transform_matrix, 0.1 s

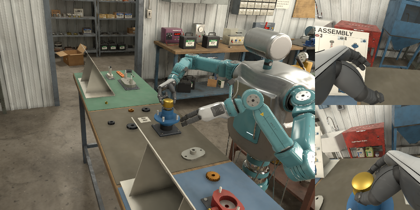R 515 -157 157, 8 77 -63, 99 -11 0, 28, tips 14 16 124, 14 74 125, 7 45 63. L 563 176 234, 23 -73 -64, -96 -29 0, 70, tips 15 -4 125, 21 -90 126, 4 -90 125. Base. Camera 1004 925 657, -34 -85 -40, -94 35 6
right matrix: 0.067 0.994 0.082 0.515 0.628 -0.106 0.771 -0.157 0.776 0.000 -0.631 0.157; gripper: 0.028; thumb: 0.014 0.016 0.124; index: 0.014 0.074 0.125; middle: 0.007 0.045 0.063
left matrix: 0.185 -0.956 0.228 0.563 -0.613 -0.294 -0.734 0.176 0.768 -0.004 -0.640 0.234; gripper: 0.070; thumb: 0.015 -0.004 0.125; index: 0.021 -0.090 0.126; middle: 0.004 -0.090 0.125
base: 0.000 0.000 0.000

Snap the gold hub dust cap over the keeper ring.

right matrix: 0.069 0.994 0.082 0.515 0.628 -0.107 0.771 -0.157 0.775 -0.002 -0.631 0.148; gripper: 0.013; thumb: 0.015 0.037 0.120; index: 0.017 0.054 0.120
left gripper: 0.071
